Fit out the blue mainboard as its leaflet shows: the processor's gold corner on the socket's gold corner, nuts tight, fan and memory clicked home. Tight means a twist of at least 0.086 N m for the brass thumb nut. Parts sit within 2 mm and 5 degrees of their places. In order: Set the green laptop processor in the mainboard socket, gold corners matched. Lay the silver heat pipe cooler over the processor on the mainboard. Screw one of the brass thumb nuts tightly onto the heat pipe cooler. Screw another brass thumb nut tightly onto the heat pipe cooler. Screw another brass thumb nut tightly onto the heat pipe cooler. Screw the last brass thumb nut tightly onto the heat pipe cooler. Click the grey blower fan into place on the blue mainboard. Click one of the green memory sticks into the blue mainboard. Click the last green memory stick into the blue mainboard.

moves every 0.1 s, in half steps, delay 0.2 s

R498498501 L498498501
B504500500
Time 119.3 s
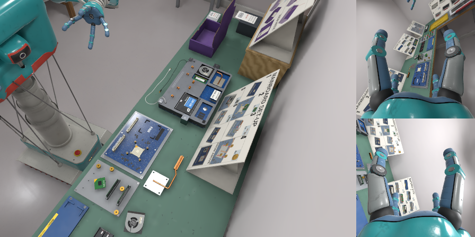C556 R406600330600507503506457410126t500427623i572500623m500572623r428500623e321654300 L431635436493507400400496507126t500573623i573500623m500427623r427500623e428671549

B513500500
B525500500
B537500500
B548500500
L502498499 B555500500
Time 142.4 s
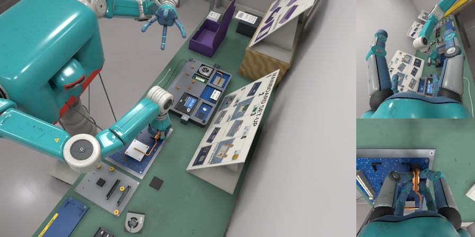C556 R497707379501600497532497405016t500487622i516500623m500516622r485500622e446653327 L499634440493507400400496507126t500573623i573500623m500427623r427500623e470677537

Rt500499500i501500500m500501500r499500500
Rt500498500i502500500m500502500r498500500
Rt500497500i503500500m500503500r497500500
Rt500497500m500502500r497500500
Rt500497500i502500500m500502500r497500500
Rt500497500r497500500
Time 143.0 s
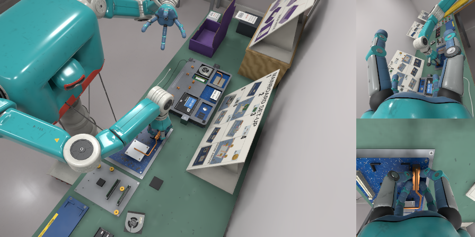C556 R497708379501600497532497405022t500484622i520500623m500519623r484500622e446653327 L499634440493507400400496507126t500573623i573500623m500427623r427500623e470677537

Rm500501499r496500500
Rt500496501i500500499r496500501
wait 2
Rt500496502m500498500
R499496501r497500502
R499486501
R496472501t500496502i499500501m500500501
R490456493t500504499i494500498m500495498r506500498
R480448483501502499500t500510496i487500495m500488495r514500494
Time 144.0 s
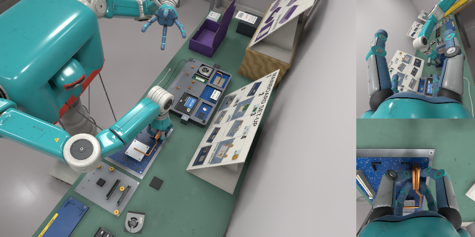C556 R497707379501600497532497405025t500481623i521500622m500520622r480500623e446652327 L499634440493507400400496507126t500573623i573500623m500427623r427500623e470677537

R458456460t500500499i500500501m500501501r501500500
R434470439t500496501i504500502r496500502
R421482429501502501500m500507503e448508411
R420490428e442512416
R421496426500500503500
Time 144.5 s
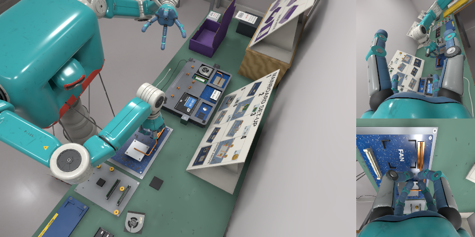C556 R488696370502600498531497405021t500483622i517500622m500517622r484500622e441648315 L499634440493507400400496507126t500573623i573500623m500427623r427500623e470677537

R420500428501500504500
R420504428
R422510430501502501500
R432520438
R445528450
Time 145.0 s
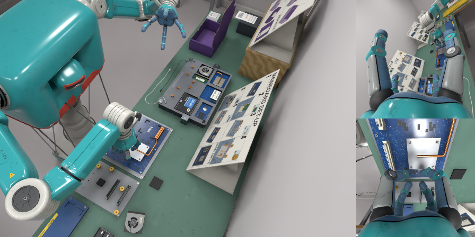C556 R466696350501600499531499405026t500480623i520500623m500520623r481500623e422650293 L499634440493507400400496507126t500573623i573500623m500427623r427500623e470678537

R470526473
R492522491
R499514499
R499506501501500501500
hold
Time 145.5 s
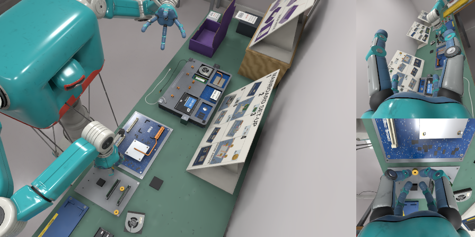C556 R455703340501600500530500405026t500480623i520500623m500520623r481500623e407652284 L499634440493507400400496507126t500573623i573500623m500427623r427500623e470678537

hold
hold
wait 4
R497510500
R497522500
R497524500
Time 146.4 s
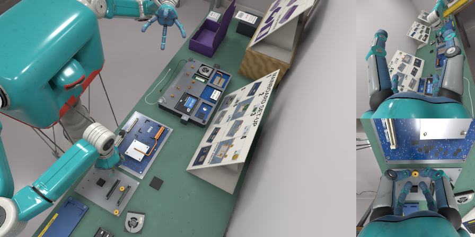C556 R455704340500600500530501405026t500480623i520500623m500520623r481500623e407652285 L499634440493507400400496507126t500573623i573500623m500427623r427500623e470678537

R499520501
R500512500
R499506499
hold
hold
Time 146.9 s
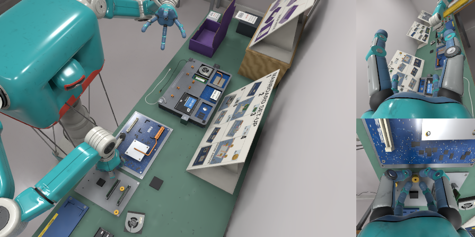C556 R455709340500600501530501405026t500480623i520500623m500520623r481500623e406655285 L499634440493507400400496507126t500573623i573500623m500427623r427500623e470678537

Rt500504500i496500500m500496500r505500500
Rm500495500
Rt500504500i495500500m500495500r506500500
Rt500504500i495500500m500495500r506500500
Rt500504500i495500500m500495500r506500500
Rt500504500i495500500m500495500r506500499
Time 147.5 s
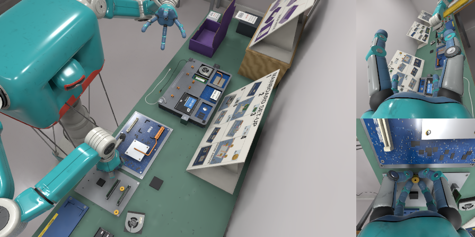C556 R455710340500600501530501405019t500484623i516500623m500516623r485500623e406656285 L499634440493507400400496507126t500573623i573500623m500427623r427500623e470678537

Rt500505500i499500500r501500499
Rt500504498i492500496m500492496r509500496
Rt500509495i485500491m500485491r516500491
Rt500513492i479500487m500479487r522500487
R499496501t500512492m500481488r520500487
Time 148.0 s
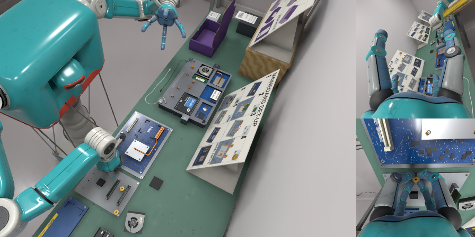C556 R455710340500600501530501405012t500488624i514500624m500513624r488500624e406656285 L499634440493507400400496507126t500573623i573500623m500427623r427500623e470678537

R499486501i481500489
R499478501
R499474501r519500488
R500476500
R500484500
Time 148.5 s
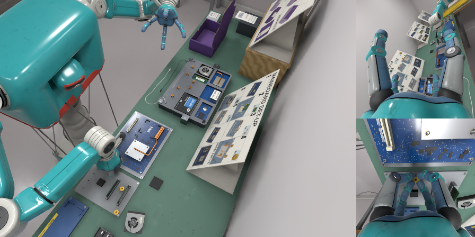C556 R455708340500600501530501405010t500488622i512500623m500511623r490500623e406655285 L499634440493507400400496507126t500573623i573500623m500427623r427500623e470678537

hold
hold
hold
R499486501
R500474503500496500500
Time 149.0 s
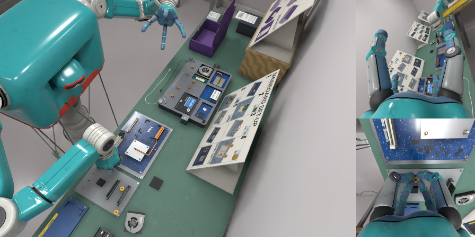C556 R455705340500600501530501405010t500488622i512500623m500511623r490500623e407653285 L499634440493507400400496507126t500573623i573500623m500427623r427500623e470678537

R504466507500470500500
R510464516500442500500
R518470530500424500500
R527476541500414500500
R531484548499410501500
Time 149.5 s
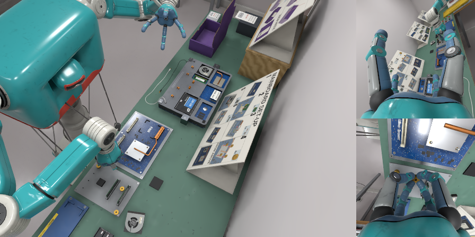C556 R456698342500600500556500417010t500488622i512500623m500511623r490500623e409650285 L499634440493507400400496507126t500573623i573500623m500427623r427500623e470678537

R534490551500408500500
R532494552500408500500
R531498551500410500500
R532502550501410499500
R532506550501408499500
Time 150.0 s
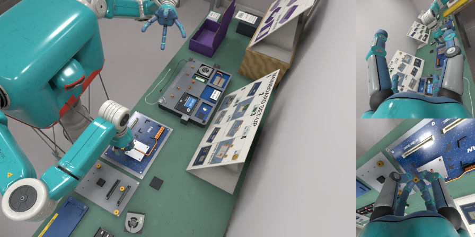C556 R465695356500600499599500488010t500488622i512500623m500511623r490500623e423648294 L499634440493507400400496507126t500573623i573500623m500427623r427500623e470678537

R528510543500410497500
R524514535499416499500
R514516523500438500500
R507516513501464499500
R503510506501484499500
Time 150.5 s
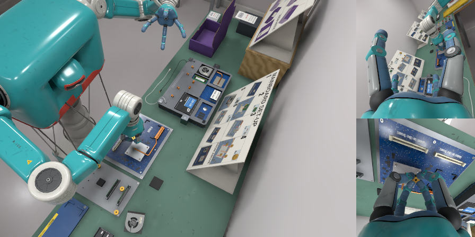C556 R473699367501600499577500564010t500488622i512500623m500511623r490500623e434648305 L499634440493507400400496507126t500573623i573500623m500427623r427500623e470678537

hold
R497500500
R497498500500500500500
hold
hold
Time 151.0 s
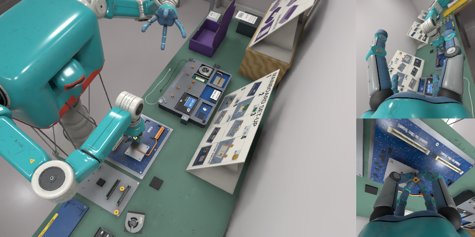C556 R474701368501600500569499572010t500488622i512500623m500511623r490500623e434649306 L499634440493507400400496507126t500573623i573500623m500427623r427500623e470678537

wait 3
R497504500499498501500
R497508497500496503500
R497508497
R499504499
R497504500
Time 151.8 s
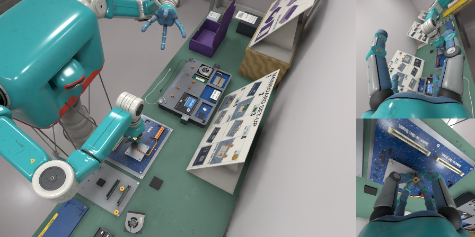C556 R474702368500600500568500574010t500488622i512500623m500511623r490500623e434650306 L499634440493507400400496507126t500573623i573500623m500427623r427500623e470678537

R499504501
R499502501
R499500501500506500500
R499500499500546500500
R499500499500590500500
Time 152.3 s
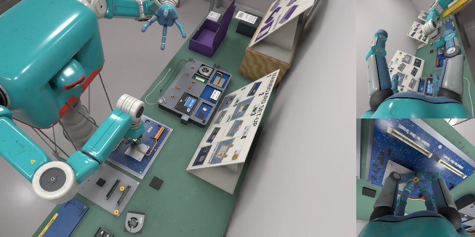C556 R474704368500600500568500574010t500488622i512500623m500511623r490500623e434651306 L499634440493507400400496507126t500573623i573500623m500427623r427500623e470678537

R496500499500612500500
R496500499499616501500
R496500499499616501500e494520500
R496500499497616500500
R494500500499616499500
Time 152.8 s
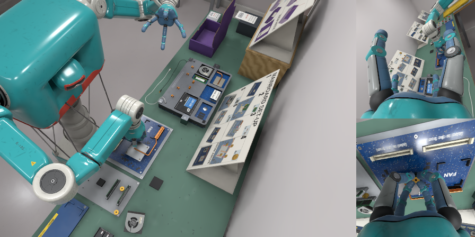C556 R473704367500600501600500504009t500489622i512500623m500511623r490500623e434653306 L499634440493507400400496507126t500573623i573500623m500427623r427500623e470678537

R494500500500616500500
R494500500499616501500t500511494i481499488m501481488r518499489e494526503
R493500501499616501500
R493500501500616500500e499500499
R493500501500616500500
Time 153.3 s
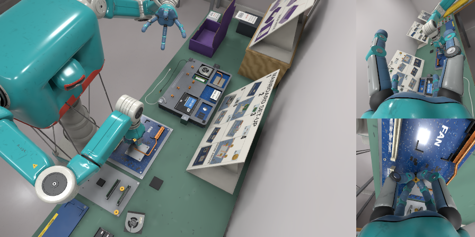C556 R473704368500600500550500413009t500488622i513500623m500511623r490500623e433658307 L499634440493507400400496507126t500573623i573500623m500427623r427500623e470678537

R494500503499616501500
R494500503499616501500i480499489m501482489r518499490e501500501
R494500503500616500500i480499489m501482489r518499490
R496500504500616500500i480499489m501482489r518499490
R496500504499616501500i480499488m501482489r518499489e503498503
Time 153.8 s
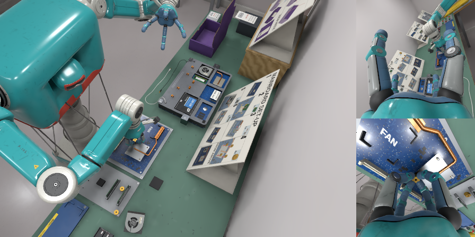C556 R473704368500600500445500416010t500488622i513500623m500511622r490500623e433659307 L499634440493507400400496507126t500573623i573500623m500427623r427500623e470678537

R496500504499616501500i480499488m501482489r518499489e504490501
R496500504500616500500i480499488m502482489r518499489
R497500503500616500500i480499488m502482489r518499489e500508503
R497500503500616500500i480499488m502482489r518499490e503494500
R499500504499616501500i480499488m502482489r518499489
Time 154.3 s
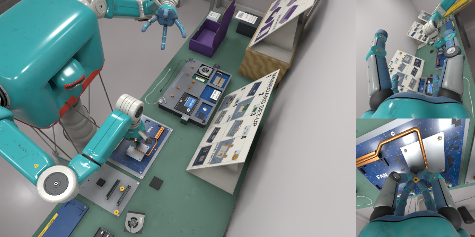C556 R473704368500600500401500511010t500488622i513500623m500511622r490500623e433659307 L499634440493507400400496507126t500573623i573500623m500427623r427500623e470677537

R499500501500616500500i480499488m502482489r518499489
R499500501500616500500i480499488m502482489r518499489e500496500
R499500501500616500500i480499488m502482489r518499489
R499500501500608500500i481499488m502482489r518499489
R499500501500568500500i481499488m502482489r518499489
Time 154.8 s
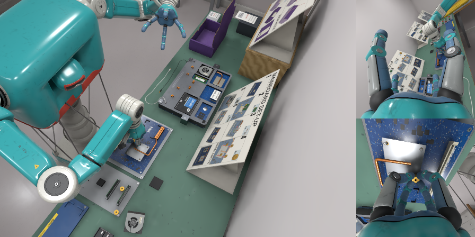C556 R474704368500600500464500593010t500488622i512500623m500511622r490500623e433659308 L499634440493507400400496507126t500573623i573500623m500427623r427500623e470677537

Ri481499489m502482489r519498489
R499500501500504500500i481498489m502482489r519498489
Ri481498489m502482489r519498489
Ri481498489m502482489r519498489
Rt500509495i485499492m501486492r514499492
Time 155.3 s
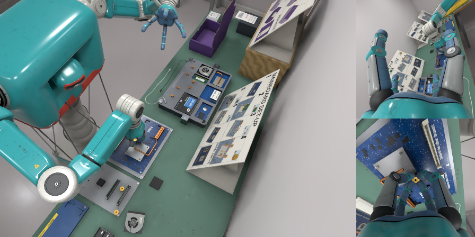C556 R474704368500600500516500599010t500488622i512500622m500511622r489500623e433660308 L499634440493507400400496507126t500573623i573500623m500427623r427500623e470677537

R496500501t500503499i495500498m501495498r505500498
R494500500t500499500i501500500m500501500r499500500
R494496500t500498500i502500500m500502500r498500500
R496492501501490501500t500497500i503500500m500503500r498500500
R497490500500450500500t500496500i505500500m500504499r497500499
R499492501500408500500t500495500i506500500m500506500r494500499
R499494501500388500500r494500499
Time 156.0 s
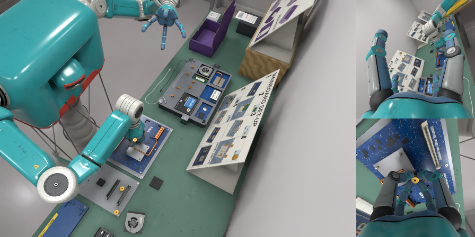C556 R473704368500600501514499599015t500486623i514500623m500514623r485500624e433660308 L499634440493507400400496507126t500573623i573500623m500427623r427500623e470677537

R500496500500384500500r496500500
R499496501500386500500
R499496501500386500500
R500496500501384499500
R499498499503384500500
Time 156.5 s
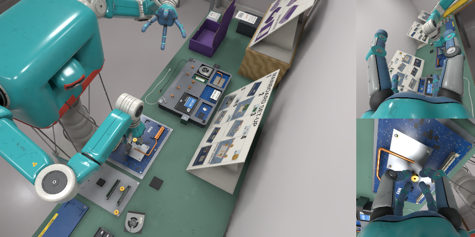C556 R473703368500600500425500566025t500481623i519500623m500519623r480500623e434655307 L499634440493507400400496507126t500573623i573500623m500427623r427500623e470677537

R497498500501384501500
R499498501500384500500
R500496500501384499500
R500496500501386499500
R499498501500386500500
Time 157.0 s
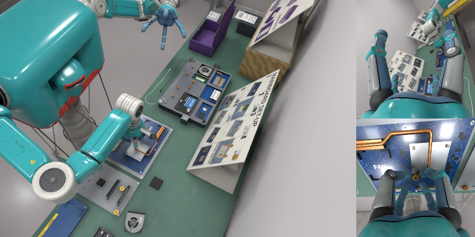C556 R473703368500600500407500463025t500481623i520500623m500520623r480500623e434651306 L499634440493507400400496507126t500573623i573500623m500427623r427500623e470677537

R499498501500384500500
R500498500500384500500
R499496499501384499500
R497496500501384499500
R499498501500384500500
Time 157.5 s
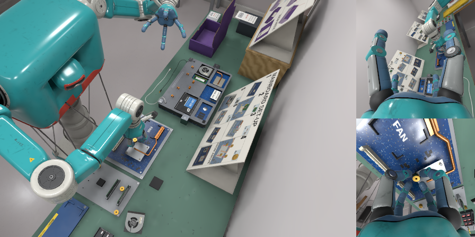C556 R473703368500600500489500401025t500481623i520500623m500520623r480500623e435647306 L499634440493507400400496507126t500573623i573500623m500427623r427500623e470677537

R499498501500386500500
R499496501500384500500
R500496500500386500500
R500498500500386500500
R500500500500384500500
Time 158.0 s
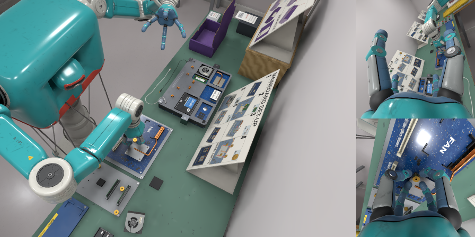C556 R473703368500600500583500445025t500481623i520500623m500520623r480500623e435645305 L499634440493507400400496507126t500573623i573500623m500427623r427500623e470677537

R497500500500384500500
R497502500500386500500
R499504501500392500500t500503500i497500500m500496500r504500500
R500504500500432500500t500504501i496500501r505500500
R500500500500476500500m500495500r505500500
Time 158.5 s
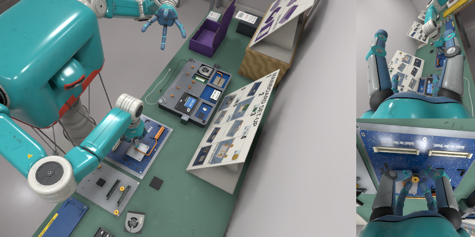C556 R473704368500600500588500547025t500481623i520500623m500520623r480500623e435643306 L499634440493507400400496507126t500573623i573500623m500427623r427500623e470677537

Rt500504500i495500500m500495500r506500500
R499498501500500500500t500506500i494500500m500495500r506500500
Ri494500500m500495500r506500500
Rt500502500i494500500m500495500r501500499
Rt500502499i498500499m500498499r504500498
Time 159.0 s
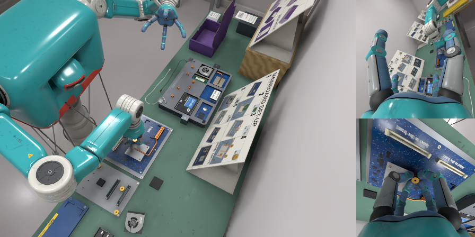C556 R473704368500600500570500572014t500486623i514500623m500514623r486500624e435643306 L499634440493507400400496507126t500573623i573500623m500427623r427500623e470677537

Rt500508495i490500494m500490494r512500493
Rt500514492i483500489m500482489r520500489
Rt500513493m500483490
Ri485500491m500484491r518500490
R499496501500508500500
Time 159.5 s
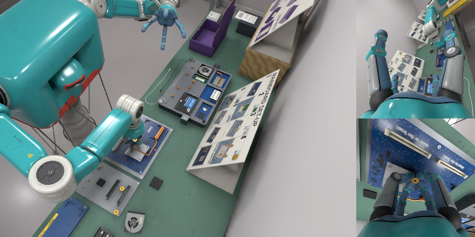C556 R473705368500600500570500572010t500488623i511500623m500511623r488500623e435643306 L499634440493507400400496507126t500573623i573500623m500427623r427500623e470677537

R499496501500548500500
R499496501500592500500
R499496501500612500500
R497498500500616500500i484500490m500483489r519500489
R497498500500616500500t500514492i482500489m500481488r521500488
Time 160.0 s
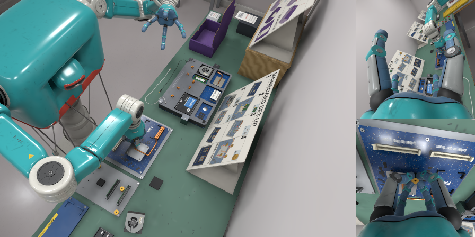C556 R473705368500600500595500533010t500489623i511500623m500512623r488500623e435644306 L499634440493507400400496507126t500573623i573500623m500427623r427500623e470677537

R497496500500616500500t500515491i480500487m499479486r523500486
R497496500500616500500t500516490i478500486m499478485r523500485
R496496501500616500500t500516491
R496496501499616501500m499478486
R496496501499616501500
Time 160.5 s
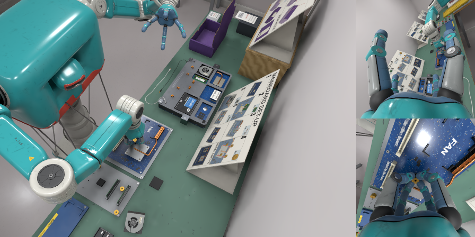C556 R473705368500600501572501431009t500489623i511500623m500511623r488500623e435646305 L499634440493507400400496507126t500573623i573500623m500427623r427500623e470677537

R496496501500616500500
R496498501499616499500
R496498501499616501500
R496496501499616501500
R496496501500616500500
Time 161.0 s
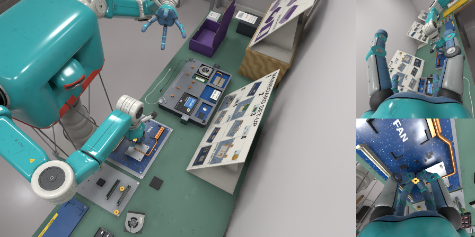C556 R473705368500600500471500404009t500489623i511500623m500511623r489500623e434649306 L499634440493507400400496507126t500573623i573500623m500427623r427500623e470677537

R496498501500616500500
R496498501499616501500
R496498501499616501500
R496498501497616500500
R496496501499616499500
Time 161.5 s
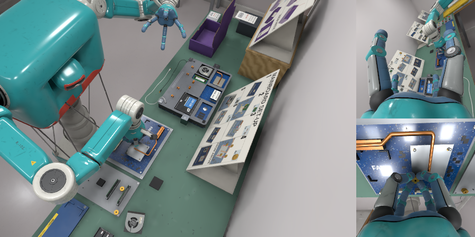C556 R473705368500600501402500481009t500489623i511500623m500511623r489500623e434652306 L499634440493507400400496507126t500573623i573500623m500427623r427500623e470677537

R496498501500616500500
R496498501500616500500
R496498501499616501500e499526507
R496498501499616501500
R496498501499616501500
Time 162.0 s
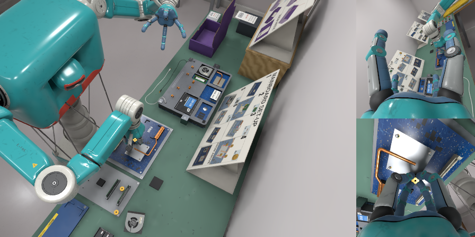C556 R473704368501600500438500579009t500489623i511500623m500511623r488500623e433656306 L499634440493507400400496507126t500573623i573500623m500427623r427500623e470677537

R496498501500608500500t500512493i483500490m499483490r518500490
R496498501500568500500t500504498i494500497m500494497r506500497
Rt500499500i501500500m500501500r499500500
Rt500498500i502500500m500502500r498500500
R497498500500500500500t500497500i503500500m500503500r498500500
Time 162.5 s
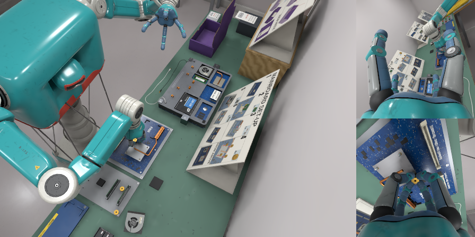C556 R473704368500600500519500598010t500488624i511500623m500512623r487500624e432662308 L499634440493507400400496507126t500573623i573500623m500427623r427500623e470678537

Rt500496500i504500500m500504500r497500500
Rt500493500i507500500m500507500r494500499
Rt500495499m500505500
Rr497500499
Rt500499500r499500500
